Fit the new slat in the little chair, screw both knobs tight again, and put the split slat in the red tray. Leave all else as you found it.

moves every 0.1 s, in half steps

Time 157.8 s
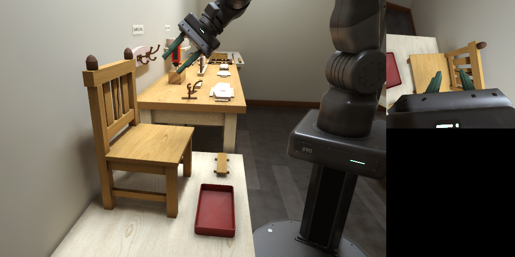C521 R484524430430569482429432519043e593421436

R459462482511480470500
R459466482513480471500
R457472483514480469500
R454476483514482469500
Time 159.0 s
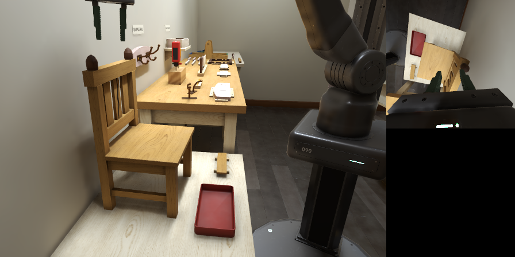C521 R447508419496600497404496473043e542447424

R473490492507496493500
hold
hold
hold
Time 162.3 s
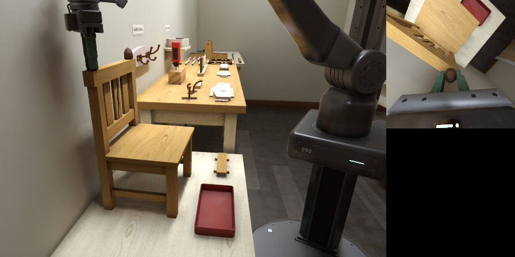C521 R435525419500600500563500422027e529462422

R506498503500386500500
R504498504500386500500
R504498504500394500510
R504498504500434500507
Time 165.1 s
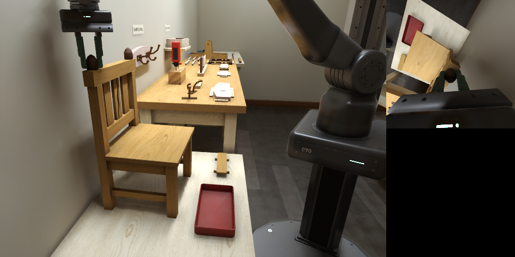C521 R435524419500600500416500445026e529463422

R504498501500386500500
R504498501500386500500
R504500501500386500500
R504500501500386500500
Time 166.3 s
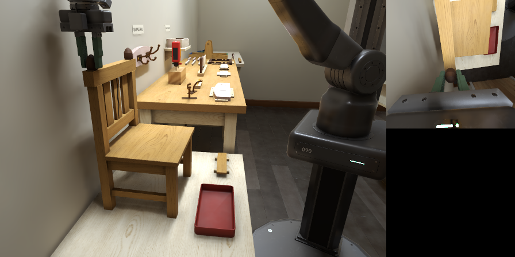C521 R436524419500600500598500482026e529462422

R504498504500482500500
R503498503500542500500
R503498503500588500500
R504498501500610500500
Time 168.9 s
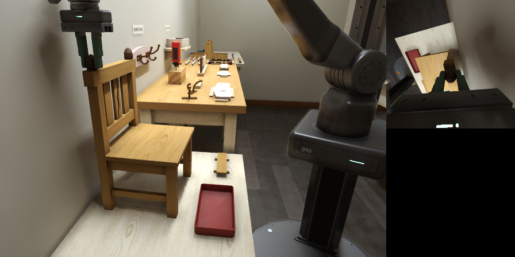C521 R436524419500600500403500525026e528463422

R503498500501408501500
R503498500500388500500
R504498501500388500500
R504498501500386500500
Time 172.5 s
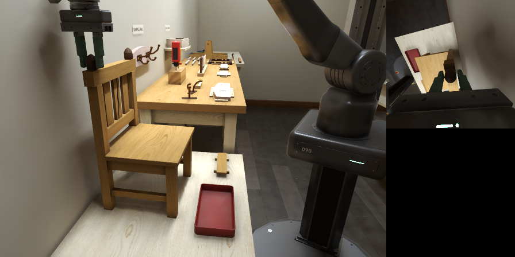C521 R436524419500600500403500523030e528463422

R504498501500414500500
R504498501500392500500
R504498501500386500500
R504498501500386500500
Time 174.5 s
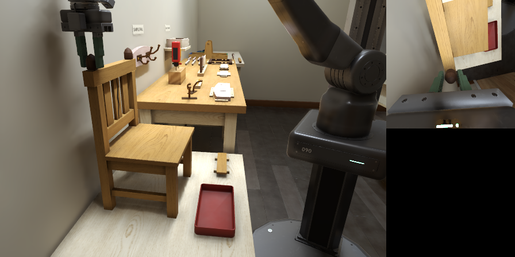C521 R436524419500600500596500472033e529462422

R503498500500614500500
R503496500500614500500
R503498500500614500500
R504498501500614500500
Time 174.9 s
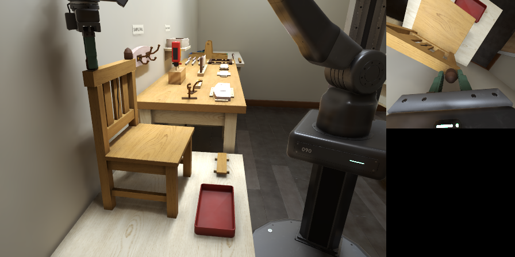C521 R436524419500600500534500406033e528463422

R504498501500614500500
R504498501499614501500
R503498500499614501500
R501496501500614500500
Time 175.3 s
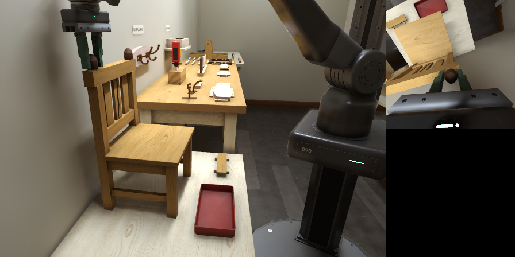C521 R436524419500600500453500412033e529462422

R501496501500614500500
R503498500500614500500
R504498501500614500500
R503498500500614500500
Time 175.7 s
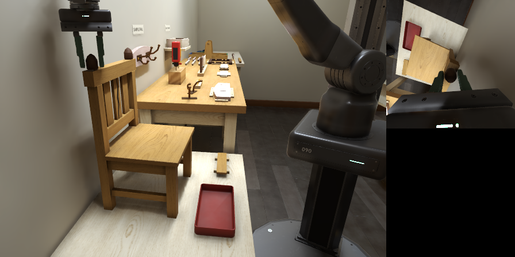C521 R436524419500600500403500475033e528463422

R503498500500606500485
R503498500499568501500
R504498501
hold
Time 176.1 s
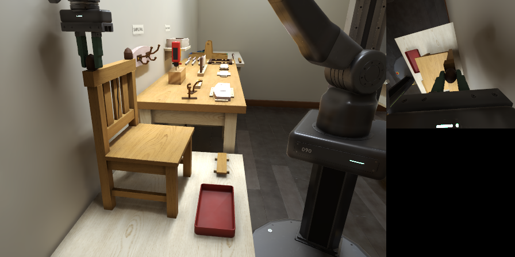C521 R436524419500600500403500526027e529462422

hold
hold
hold
R504498501500454500500
R504498501501408501500
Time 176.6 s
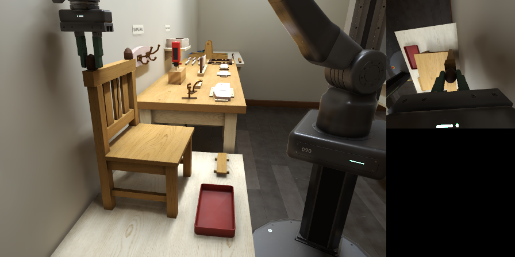C521 R436524419500600500400500505027e529462422

R504498501501386501500
R504498501500384500500
R504498501500384500500
R504498501500384500500
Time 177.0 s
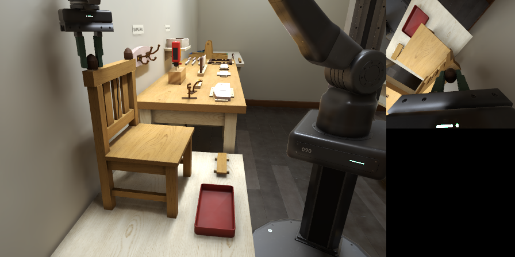C521 R435524419500600500430500429027e529462422

R504498501500386500500
R504498501500386500500
R504498501501386501500
R504498501501386501500
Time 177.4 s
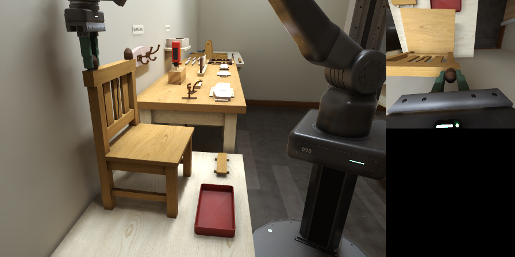C521 R435524419500600500495500400027e529462422

R504498501500386500500
R504498501501384499500
R503498503501384499500
R503498503500386500500
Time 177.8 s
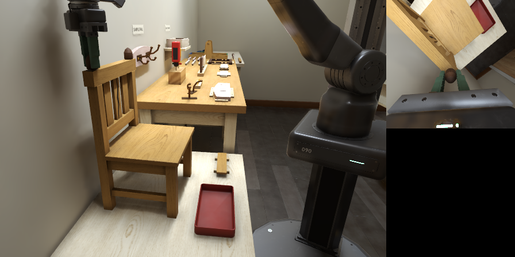C521 R436524419500600500578500437027e528463422

R503498503500386500500
R503498503500394500510
R503498503501434501507
R503498503500484500500
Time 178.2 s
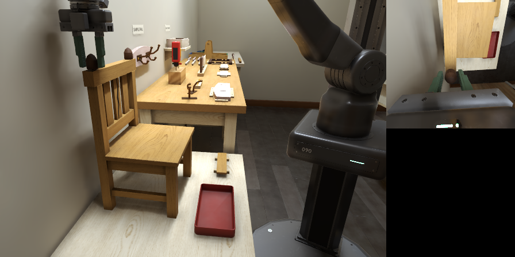C521 R436524419500600500600500492037e529463422

R504498501500542500500
R503498500500586500500
R504496498500608500500
R503498500500614500500
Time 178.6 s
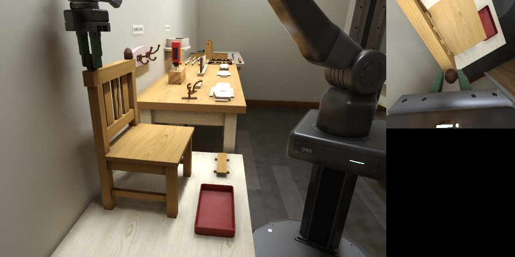C521 R436524419500600500577500436034e528463422

R504498501500614500500
R504498501500614500500
R503498500500614500500
R503498500500614500500
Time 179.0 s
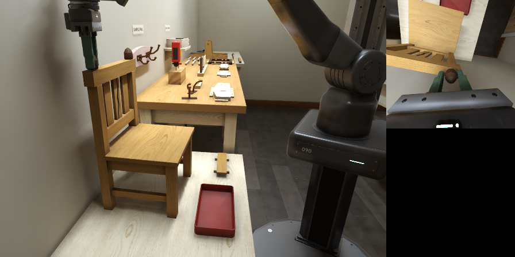C521 R436524419500600500504500400034e528463422

R503498500500614500500
R504496501500614500500
R504498501500614500500
R503498500500614503500
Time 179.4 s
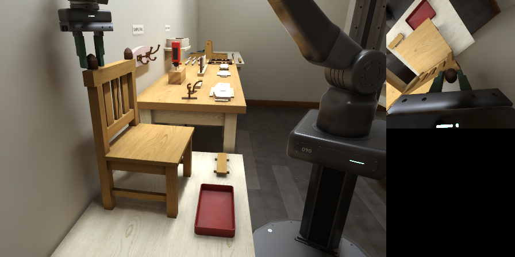C521 R436524419500600500428500430034e528463422

R503498500500614503500
R503496500500614500500
R501498501500614500500
R501498501500606500485
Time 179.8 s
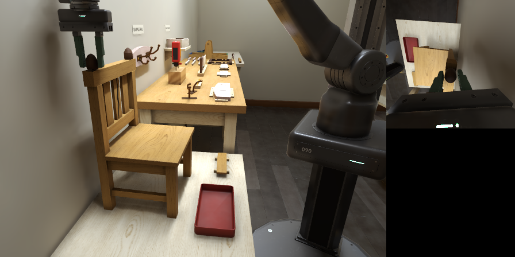C521 R435524419500600500400500506034e528463422

R504498501499568501500
R504498501499518501500
R504498501500458500500
R503498500500412500500
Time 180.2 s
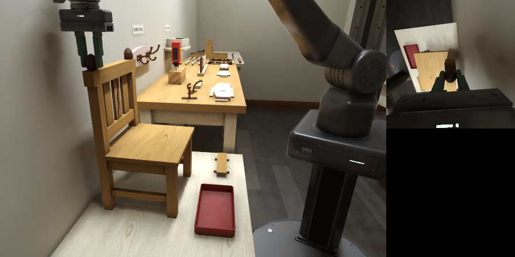C521 R436524419500600500400500504027e529462422

R503498500500390500500
R503498500500386500500
R504498501500386500500
R504498501500386500500
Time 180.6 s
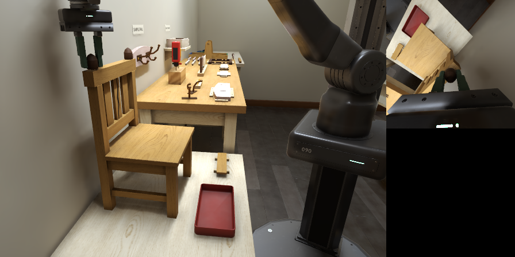C521 R435524419500600500430500429027e529462422

R504498501500386500500
R504498501500386500500
R506498503501386501500
R506498503501386501500
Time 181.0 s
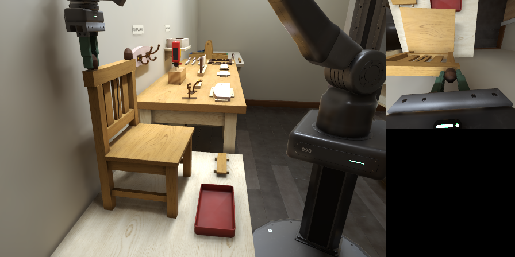C521 R435524419499600500506500400027e529462422

R506498503500386500500
R506498503501386499500
R506498503501386499500
R504498504501386499500
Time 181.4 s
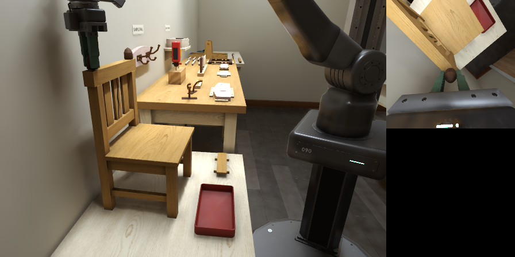C521 R435524418500600500571500429027e529462422

R504498504501386501500
R504498504501394501510
R504498504501432501507
R503498505501484499500
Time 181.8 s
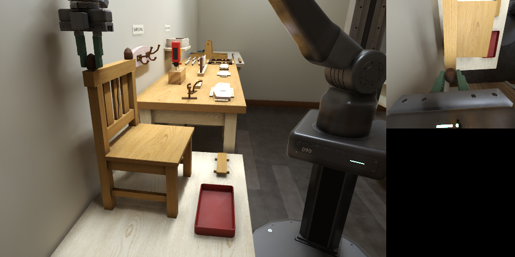C521 R436524418500600499600500492027e529462422

R503498505501544499500
R503498503501588501500
R504496498501608501500
R504496498500612500500
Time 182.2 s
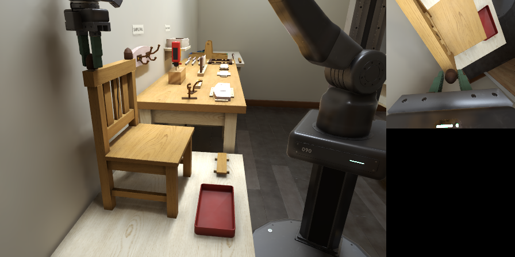C521 R436524419500600500583500444034e529462422

R501498501500614500500
R503500503500614500500
R504498501500614500500
R503498500499614501500
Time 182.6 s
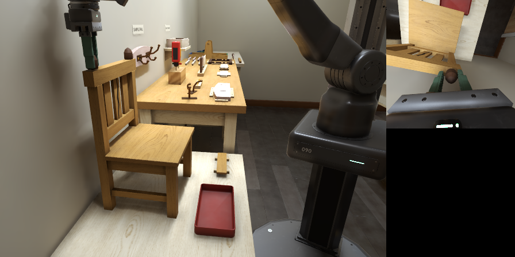C521 R436524419500600500504500400034e528463422

R503498500499614501500
R504498501500614500500
R503496500500614500500
R503498500500614500500
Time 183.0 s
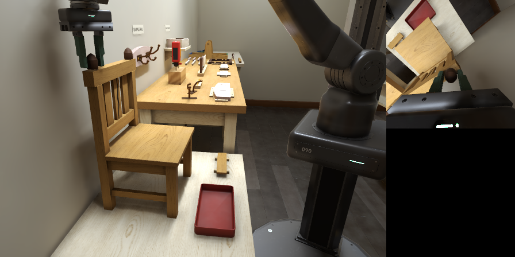C521 R436524419500600500428500430034e529462422

R503498500500614500500
R503498503500614500500
R503498503500614500500
R503498500500606500485
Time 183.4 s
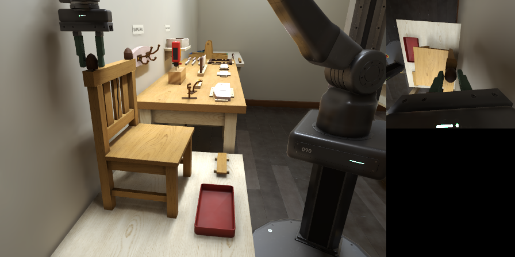C521 R436524419500600500400500506034e528463422

R503498500500568500500
hold
hold
hold
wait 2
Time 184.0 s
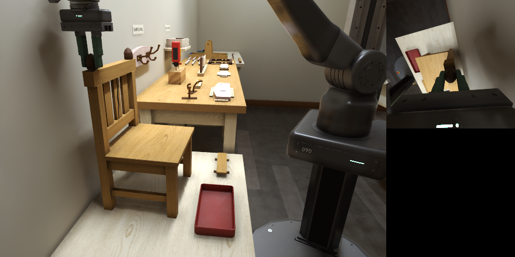C521 R436524419501600500403500525026e528463422

R503498500500454503490
R503498500499408501500
R503498500500388500500
R504498501500388500500
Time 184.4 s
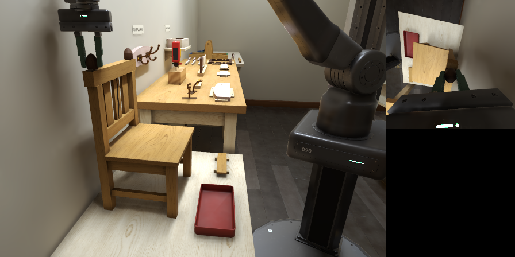C521 R436524419500600500401500483026e528463422

R504498501500386500500
R504498501500386500500
R504498501500386500500
R504498501500386500500
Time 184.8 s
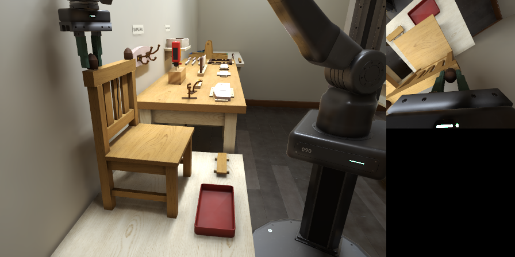C521 R435524419500600500455500411026e529463422

R504498501500386500500
R506498503500386500500
R506498503500386500500
R506498503500386500500
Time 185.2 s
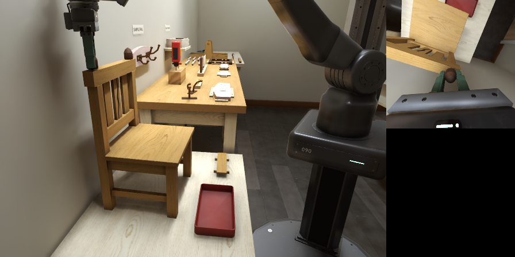C521 R435524419500600500526500403026e529462422

R504498504500386500500
R504498504500386500500
R504498504500386500500
R504498504500394500510
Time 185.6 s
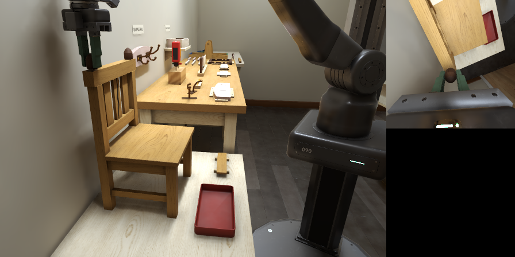C521 R435524418500600500589500455026e529462422

R504498504500432500507
R504498504500482500500
R503496503500540500500
R503496500500582500500
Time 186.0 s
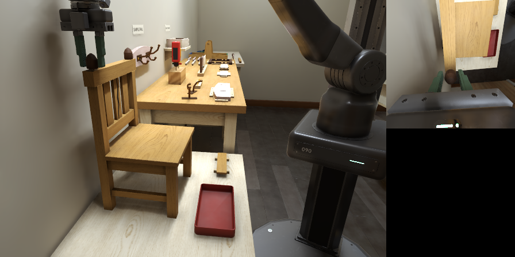C521 R436524419500600500598500481033e529462422

R503498500500600500500
R503498500500604500500
R503498500500606500500
R503498500500606500500
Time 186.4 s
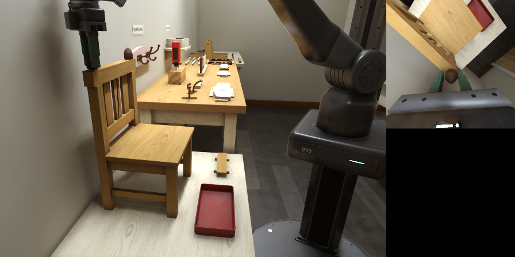C521 R436524419500600500559500419033e529462422

R503498500500606500500
R504498501500606500500
R504498501500606500500
R504498501500606500500
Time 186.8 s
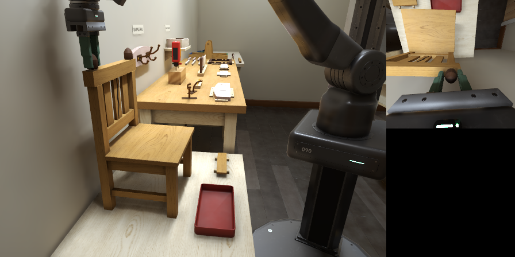C521 R436524419500600500485500401033e529462422

R503498500500606500500
R503498500499606501500
R501498501499606501500
R503496503500606500500
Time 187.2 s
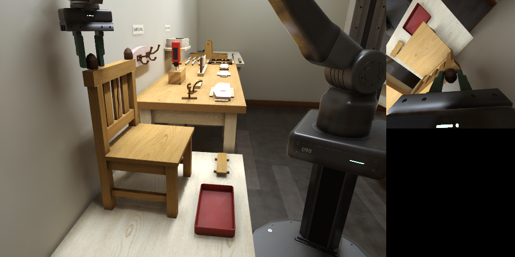C521 R436524419500600500420500440033e529462422

R503498500500606500500
R503498500500600500485
R504498501500562500500
R504498501500514500500
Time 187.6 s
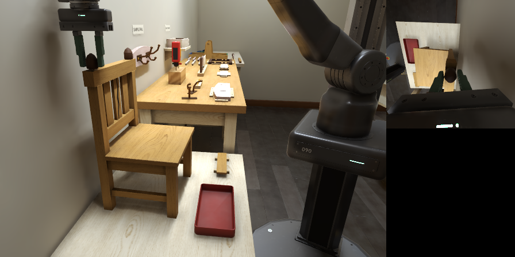C521 R436524419500600500400500501033e528463422

R503498500500460500500
R503498500500420500500
R503498500500400500500
R504498501500394500500
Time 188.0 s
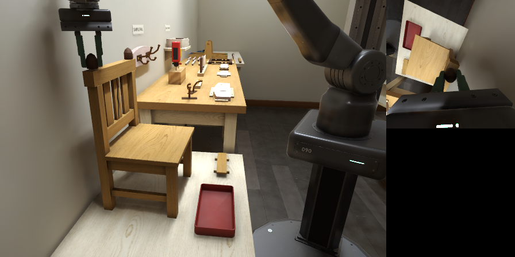C521 R436524419500600500407500464027e528463422

R504498501500394500500
R504498501500394500500
R504498501500394500500
R504498501500394500500
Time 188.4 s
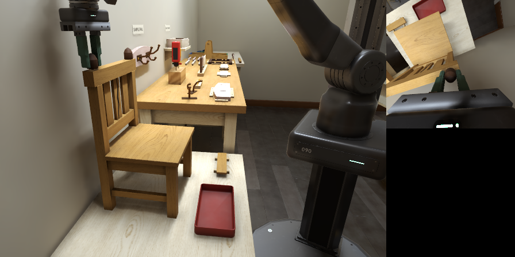C521 R435524419500600500468500405027e528463422

R506498503500394500500
R506498503500394500500
R506498503500394500500
R506498503500394500500
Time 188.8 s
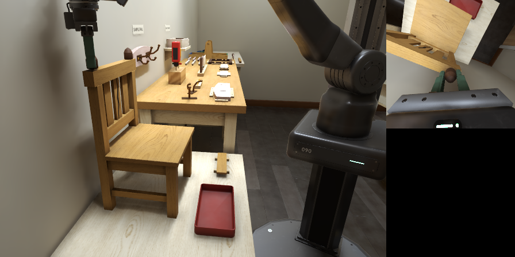C521 R435524418500600500543500410027e529462422

R504498504500394500500
R504498504500394500500
R504498504501394499500
R504498504503402500500
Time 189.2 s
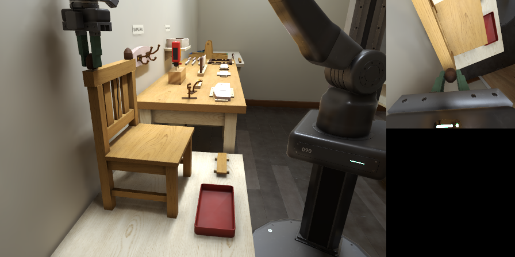C521 R436524418500600500594500466027e529462422

R503496505501438501500
R503492505500476500500
hold
hold
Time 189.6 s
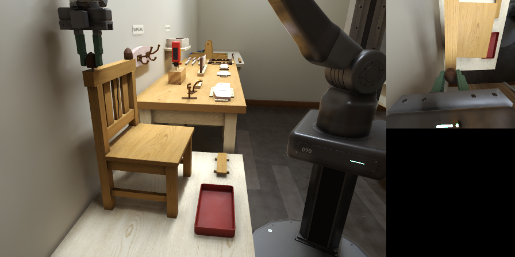C521 R436523418500600500600500494027e529462422

hold
R504490504
R504482504501504501500
R507470504501514501500
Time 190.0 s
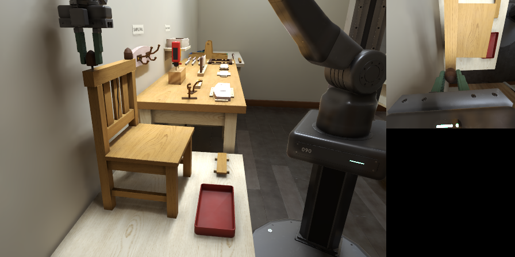C521 R436522419500600500600500494027e529462422

R514464502500526500500
R534470498500532500500
R552484498500536500500
R558502498500538500500
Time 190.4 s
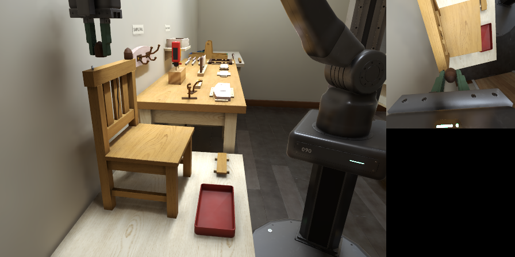C521 R443517419500600500595500469027e535455422

R554520500500538500500
R544538499500536500500
R538548499500536500500
R533554500500536500500
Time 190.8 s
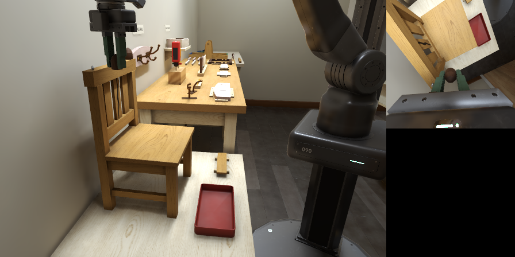C521 R451524418500600500585500447027e542447423

R528558498500536500500
R525560499500536500500
R524562500500538500500
R524564500500538500500
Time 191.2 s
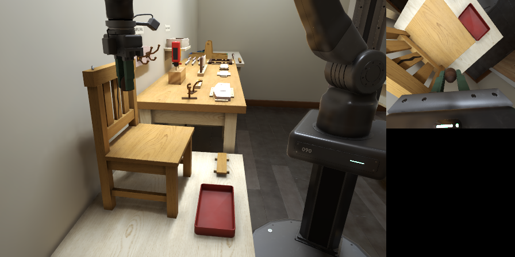C521 R456537418500600500567500426027e543447423

R523566502499536501500
R521568500499536501500
R521568500500536500500
R521568500500536500500
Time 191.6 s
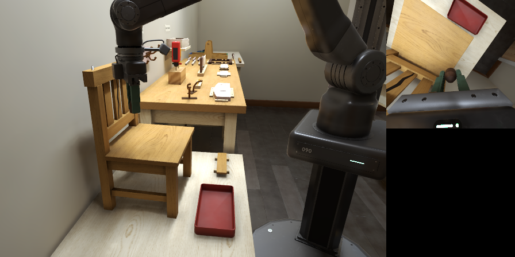C521 R461554418500600500542500409027e541448422

R521568500500536500500
R521566500500538500500
R521566500500538500500
R517562499500536500500
